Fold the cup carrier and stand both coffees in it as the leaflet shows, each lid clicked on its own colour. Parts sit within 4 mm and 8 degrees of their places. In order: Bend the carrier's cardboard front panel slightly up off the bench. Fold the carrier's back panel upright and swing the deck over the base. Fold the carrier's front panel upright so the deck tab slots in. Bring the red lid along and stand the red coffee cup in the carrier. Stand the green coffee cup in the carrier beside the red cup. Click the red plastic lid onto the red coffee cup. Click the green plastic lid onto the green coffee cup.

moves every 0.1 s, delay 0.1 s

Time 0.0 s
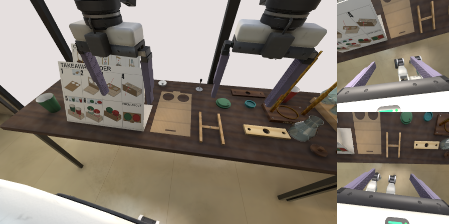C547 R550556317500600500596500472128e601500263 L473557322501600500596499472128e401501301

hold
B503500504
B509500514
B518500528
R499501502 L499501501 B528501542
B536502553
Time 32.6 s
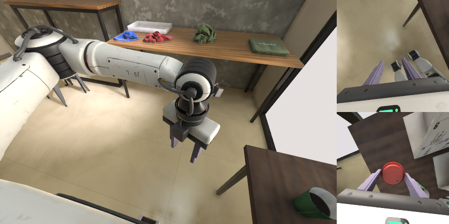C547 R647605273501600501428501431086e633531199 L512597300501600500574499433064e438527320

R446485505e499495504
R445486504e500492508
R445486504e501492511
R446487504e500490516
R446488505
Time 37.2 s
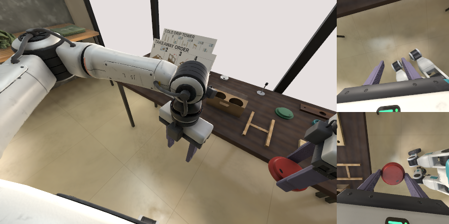C547 R580588279500600500427500431086e630516221 L511598301500600500574500433064e439527320

R499500501 L499500501 B481500479
R499500501500499500500 B487500486
B494500493
R500500501 L499500500
hold
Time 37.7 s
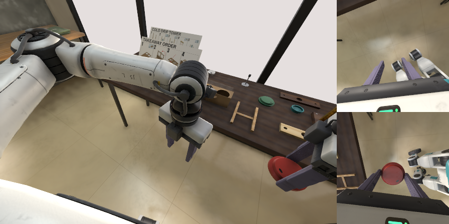C547 R580588280500600500428500430086e630516224 L510598301500600500574500432064e438527321

hold
hold
hold
B501500498
B504500493
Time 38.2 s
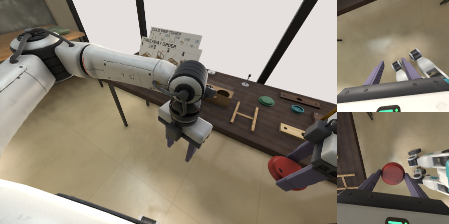C547 R580588280500600500428500430086e630516224 L510598301500600500574500433064e438527321

B507500486
B511500479
B514500473
B518499466
L501500500 B521499460
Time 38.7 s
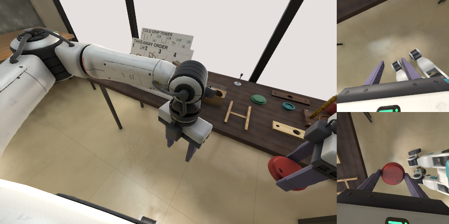C547 R580588280500600500428500431086e631516223 L510598301500600500574500433064e440527322

R501500500 B524499454
B526499449
R500500499 B529499444
B531498439
B534498434
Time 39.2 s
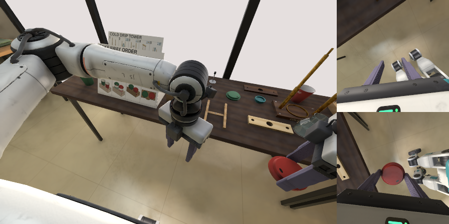C547 R580588279500600500428500431086e631516222 L511598301500600500574500433064e441527324

B536498430
B538497427
B539497424
L501500500 B541497421
R501500500 B542497419
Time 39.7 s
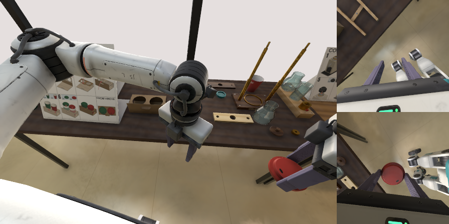C547 R580588279500600500428500431086e631516222 L510598301500600500574500433064e442527324

B543497418
B543497416
B543496415
B543496415
B543497416
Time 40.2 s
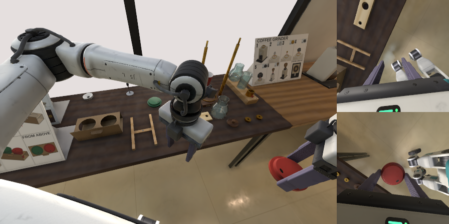C547 R580588279500600500428500431086e632516221 L511598301500600500574500433064e443527324

B543497418
B542497419
B541497421
B540497423
B538497427
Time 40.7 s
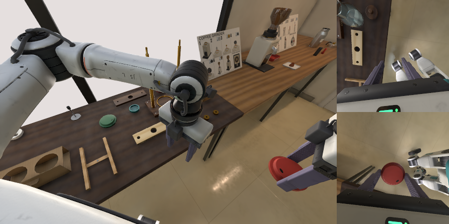C547 R580588279500600500428500431086e631517222 L511598301500600500574500433064e442527324

B536498430
B534498434
B532498438
B529498443
B526499449
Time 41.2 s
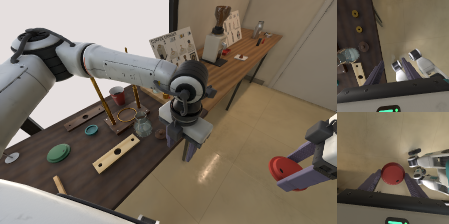C547 R580588279500600500428500431086e631516222 L511598301500600500574500433064e441527323

B524499455
R499500500 B521499460
B517500466
B514500472
B511500478
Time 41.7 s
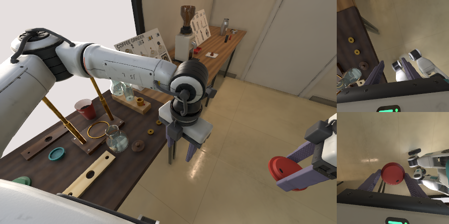C547 R580588279500600500428499430086e631516223 L510598301500600500574500433064e439527322

L499500500 B508500485
R500500501 B504500492
hold
hold
hold
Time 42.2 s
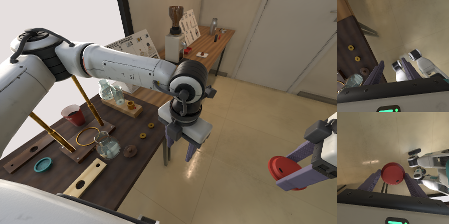C547 R580588280500600500428500430086e630516224 L510598301500600500574500433064e438527320

hold
L497492506500498500534
L492484513500496500500
L485481526500495500500
L479483536500493500500
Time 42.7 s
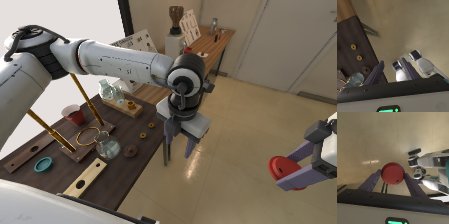C547 R580588280500600500428500430086e630516224 L508594305500600500576500435072e433525320

L476484543500492500500
L474487546500492500500
L474489547500492501500
L473490547500492501500
L473491547501493500500
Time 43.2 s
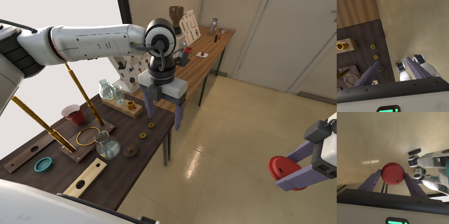C547 R580588280500600500428500431086e630516224 L495586329500600499585499447098e420524317

L472492546501493500500
L470492545501492500500
L468492543501492501500
L464491539501492501500e491495496
L460491535501492500500e487494494
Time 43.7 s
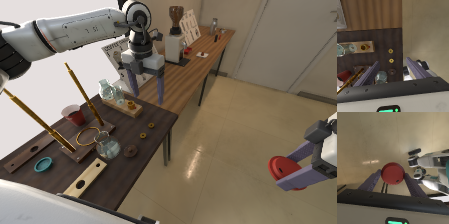C547 R580588280500600500428500431086e630516224 L479582354500600499592500460098e414523315

L456491530501492500500
L453491526500492500500
L451490520500492500500
L449490514501492501500
L447491508501492501500
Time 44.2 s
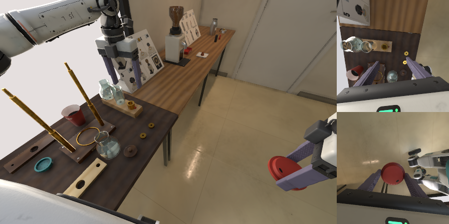C547 R580588280500600500428500430086e630516224 L454576368501600499597499474098e405522311

L447491503500492501500
L447492498500493501500
L447493495500493500500
L446495492500492500500
L446497490500492501500
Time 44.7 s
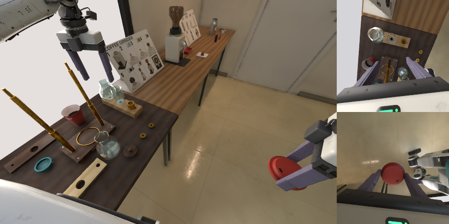C547 R580588280500600500428500431086e630516224 L425572369501600500599499488098e391523302

L447503490500492501500
L449509490500492500500
L451519491500492500500
L456528492500492501500
L464538493500492501500
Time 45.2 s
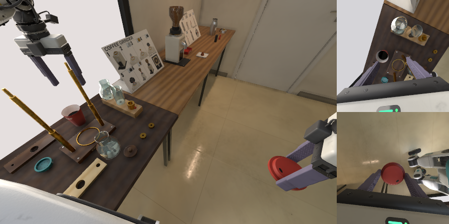C547 R580588280500600500428500431086e630516224 L397577364501600500600499504098e380527291

L472545495500492500500e490509487
L482548496500493500500
L490545498500493500500
L495536499500494501500
L498524500501495501500
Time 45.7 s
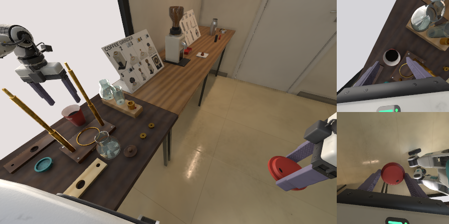C547 R580588280500600500428500431086e630516224 L385601362500600499598500518098e377533287

L500512500
hold
L500500500
hold
L500501500500500499496
L500507500
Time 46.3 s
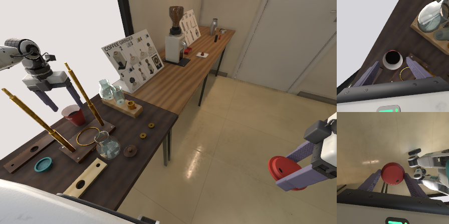C547 R580588280500600500428500431086e630516224 L385606362500600500598500521098e377533287

L500513500
L500518500
L500520499499500500496
L500517500
L500512500500500500497
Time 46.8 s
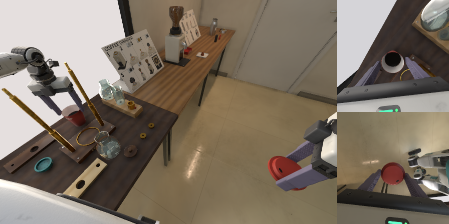C547 R580588280500600500428500430086e630516224 L385614361501600499598500521092e378535288

L499506500
hold
L500500500
L501500500500500500496
L500500500
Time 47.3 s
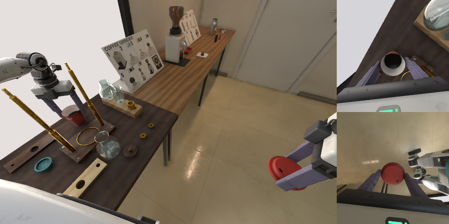C547 R580588280500600500428500431086e630516224 L385617362501600499598500521085e377536288

L500500500500500500496
hold
L500500500500500500496
hold
L500500500500500500496
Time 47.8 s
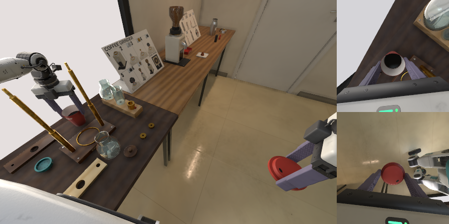C547 R580588280500600500428500431086e630516224 L385617362501600499598500521078e378536288

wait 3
L500491500
L502481501
L509471502
L516464504
L521458506
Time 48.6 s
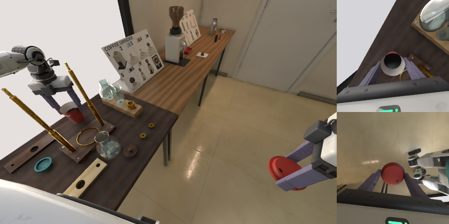C547 R580588280500600500428500431086e630516224 L387607362500600500598500521078e378533288

L523453507e508486510
L523451508
L523451510
L522451512
L521451513
